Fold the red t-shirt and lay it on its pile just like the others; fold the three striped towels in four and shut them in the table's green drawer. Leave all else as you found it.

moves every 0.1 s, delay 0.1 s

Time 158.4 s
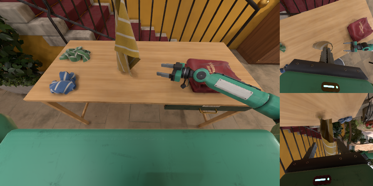C558 R527598356412521543456500410070e648586273 L473522384534588533580492440003e387505309 E500557

hold
hold
hold
hold
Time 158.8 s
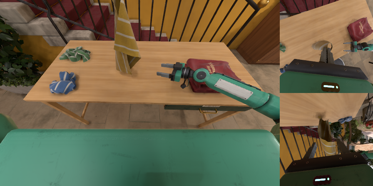C558 R527598356412521543456500410070e648586273 L473522384534588533580492440003e387505309 E500557

hold
hold
hold
hold
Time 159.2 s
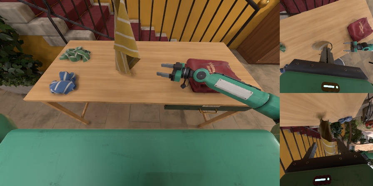C558 R527598356412521543456500410070e648586273 L473522384534588533580492440003e387505309 E500557

hold
hold
hold
hold
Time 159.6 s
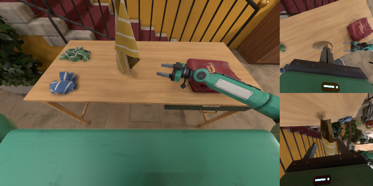C558 R527598356412521543456500410070e648586273 L473522384534588533580492440003e387505309 E500557

hold
hold
hold
hold
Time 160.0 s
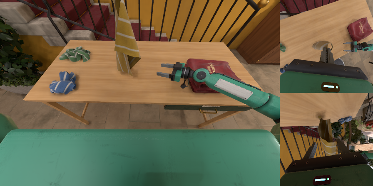C558 R527598356412521543456500410070e648586273 L473522384534588533580492440003e387505309 E500557

hold
hold
hold
hold
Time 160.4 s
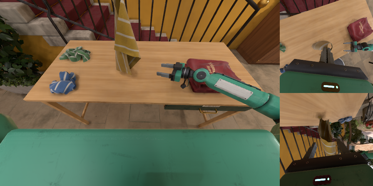C558 R527598356412521543456500410070e648586273 L473522384534588533580492440003e387505309 E500557

hold
hold
hold
hold
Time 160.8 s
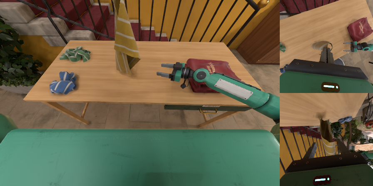C558 R527598356412521543456500410070e648586273 L473522384534588533580492440003e387505309 E500557

hold
hold
hold
hold
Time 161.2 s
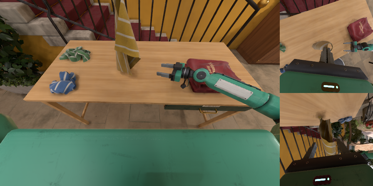C558 R527598356412521543456500410070e648586273 L473522384534588533580492440003e387505309 E500557

R498499497501501500500 L499499499498494498500
R497499496501502500497 L499499499496488496500e502496499
R497499497500502500500 L500499498495486495500
R497499497500502500500e501492504 L500499498495486494500
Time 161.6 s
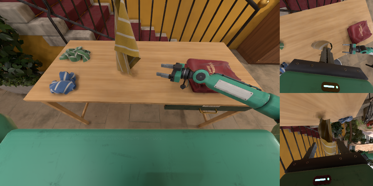C558 R527598355413521544455500411067e648584273 L473522384534588533584487448003e387504309 E500557

R497499496500502501500e501492504 L499501499494485494500
R496499496501502501500 L498500499494485495500
R496499496501502500500 L499500499495486495500
R497498496500502500497 L500499498495486494500
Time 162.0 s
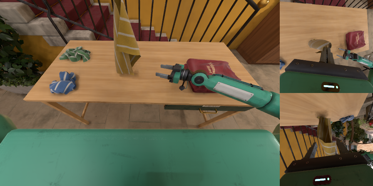C558 R526598354414520547452500412067e649581274 L473522384534588533592476469003e387503308 E500557

R496499496 L499499498495485494500e501496499
R495500496500502500500 L499499498494485495500
R496499496 L499500498494486495500
R497499496501502501500 L500501499495486495500
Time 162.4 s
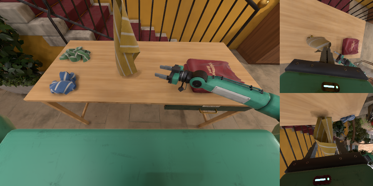C558 R525599353415519549450500414064e648584273 L473522384534588533594467493003e387502307 E500557

R496499496501502501500 L499500499495485494500
R496499496500502500497 L499500499494485494500e502497498
R496499496500502500500 L499499499494486495500
R497499496500502501500 L500499498495486495500
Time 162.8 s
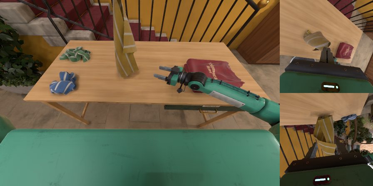C558 R524598352417519552447500415061e647590271 L473523384534588533590459516003e387501306 E500557

R497499496500502501500 L500500498495485495500
R496500496501502500500 L499500499495485494500
R496500497501502500500 L499500499494485494500
R496499498500502500500 L499500499494485494500e502496499
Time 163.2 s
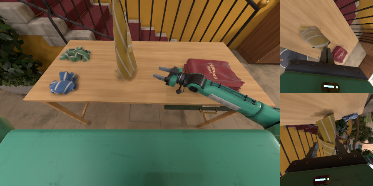C558 R522598351418518555444500417061e645597269 L473523384534588534580454539003e387500306 E500557

R497499498500502500500 L499499498494485494500
R497499497500502500500 L499499498494484495500
R497499497501502500500 L500499498494484495500
R497499497501503501500 L500500499494485494500
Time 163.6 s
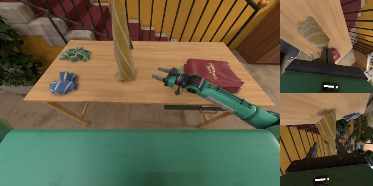C558 R521598350420517557442500419061e642603268 L473523384534588533562453563003e387498305 E500557

R496500497 L499500499494485494500e501497498
R496500498500502500500 L499500499494484494500
R497499498500503500500 L500499498495484494500
R497499498 L499500498494484494500
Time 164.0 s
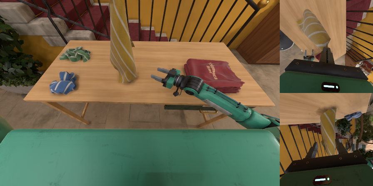C558 R520599350422517560439500421061e639607266 L473524384534588533543454578003e388497304 E500557

R497499497500502500500 L499499499494485494500
R497499498500503500500 L499499499494485494500e503495498
R497499498 L500500499494484495500
R497499497501502500500 L500500498494484495500
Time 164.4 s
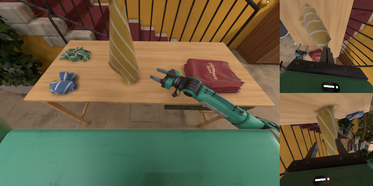C558 R519598349424516563436500423061e636612265 L473524384534588533519459589003e388496303 E500557

R497499498501503500500 L500499498494484494500
R497499498 L499500499494484494500
R496499497500502501500 L499500499495485494500
R497499497500502501500 L499500499495486495500e502496498
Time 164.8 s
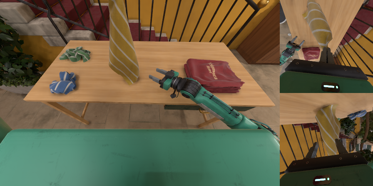C558 R518598349426516566434500425061e633617264 L473524384534588533493467594003e388494302 E500557

L499499498497491497500
hold
hold
hold
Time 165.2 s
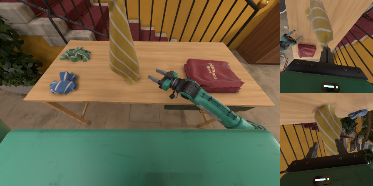C558 R517598348427515567432500427061e631619263 L473524384534588534479472594003e389493301 E500557

L500499499
hold
hold
hold
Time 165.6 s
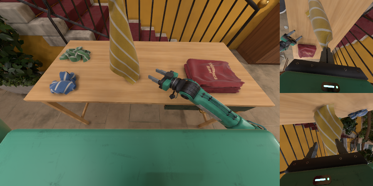C558 R517598348427515567432500427061e631619263 L473524384534588534479472594003e389493301 E500557

hold
hold
hold
hold
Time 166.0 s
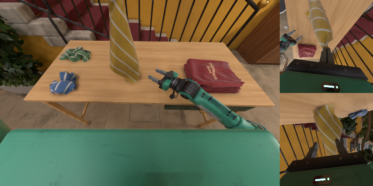C558 R517598348427515567432500427061e631619263 L473524384534588534479472594003e389493301 E500557

hold
hold
hold
hold
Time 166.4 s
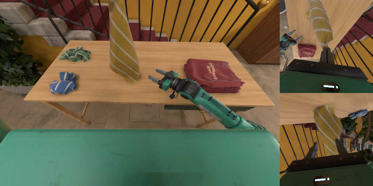C558 R517598348427515567432500427061e631619263 L473524384534588534479472594003e389493301 E500557

hold
hold
hold
hold
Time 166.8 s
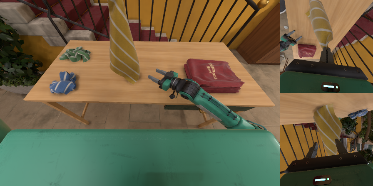C558 R517598348427515567432500427061e631619263 L473524384534588534479472594003e389493301 E500557

hold
hold
R501496502500498499500 L499498499502506502500
R502491504499496498500 L499497499505513504500
R503489505499495498500 L500498499506516505500
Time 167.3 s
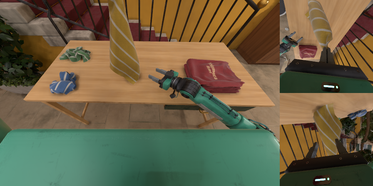C558 R518598349426516565434500425061e632618264 L473524384534588533486469594003e389493301 E500557

R504489505499494498500 L500498498506516506500e502503503
R505489505499494498500 L499497498506515506500
R505489505499495499500e514468515 L500496498506515506500
R504489504499495498500e512469513 L500497499506516506500
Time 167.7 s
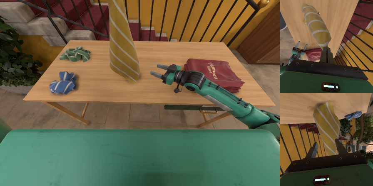C558 R520592352421520558441501419061e640602272 L473523384534588533515460591003e388495302 E500557

R504489505499495498500e510471512 L499497499506516506500
R504490505498495498500 L499497499506516505500
R504489505498495498500 L499497499507516505500
R503489505499494498500 L499497498507516506500
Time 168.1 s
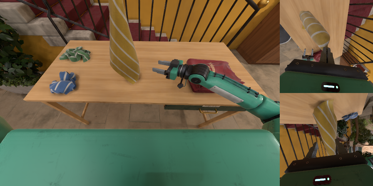C558 R521589354418523552447500415061e644593276 L473522384534588533537455581003e388496303 E500557

R503490504499495499500 L499497498506514506500e502501503
R502493502 L500498498503509503500
R501497499500499500500e500494503
L499499499
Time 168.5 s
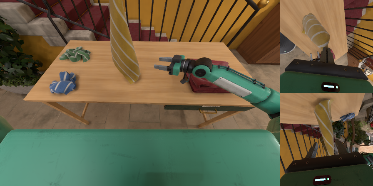C558 R522586356415525547451500413061e645585278 L473522383534588533553453571003e388497304 E500557

R499499499
hold
hold
hold
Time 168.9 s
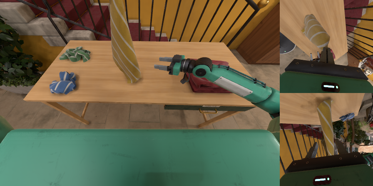C558 R522586356415525547452500412061e646584279 L473522384534588533553453571003e388497304 E500557

hold
hold
hold
hold
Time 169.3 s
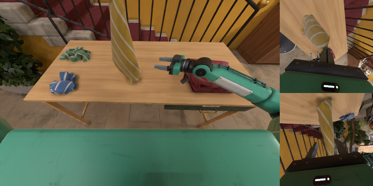C558 R522586356415525547452500412061e646584279 L473522384534588533553453571003e388497304 E500557

hold
hold
hold
hold
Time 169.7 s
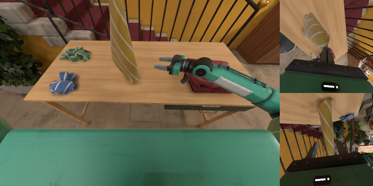C558 R522586356415525547452500412061e646584279 L473522384534588533553453571003e388497304 E500557

hold
hold
hold
hold
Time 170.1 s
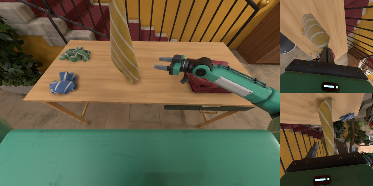C558 R522586356415525547452500412061e646584279 L473522384534588533553453571003e388497304 E500557

hold
hold
hold
hold
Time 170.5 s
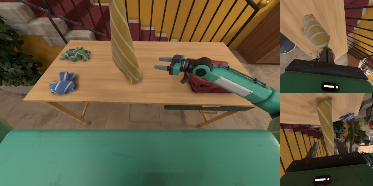C558 R522586356415525547452500412061e646584279 L473522384534588533553453571003e388497304 E500557

hold
hold
hold
hold
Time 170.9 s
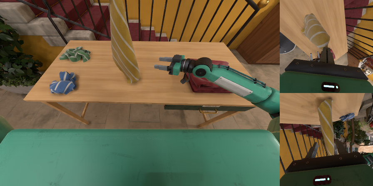C558 R522586356415525547452500412061e646584279 L473522384534588533553453571003e388497304 E500557

hold
hold
hold
hold
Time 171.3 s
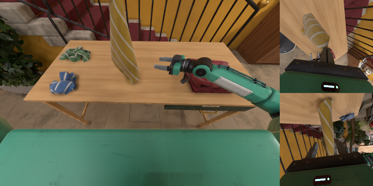C558 R522586356415525547452500412061e646584279 L473522384534588533553453571003e388497304 E500557

hold
hold
hold
hold
